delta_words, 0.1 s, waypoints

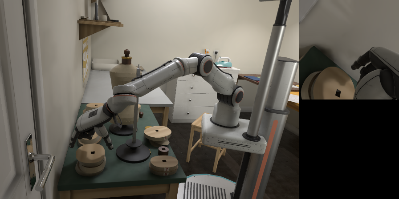R -210 507 832, -2 95 30, -100 -1 -6, 100, tips 21 -16 175, 22 148 176, 9 62 105, -14 57 94, -30 55 85. Base. Camera 608, 3 32 95, 100 -8 0

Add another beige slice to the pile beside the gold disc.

R left 2 down 10 tipaway 0t501500500i500500500m500500500r500500500l500500500 B500500500
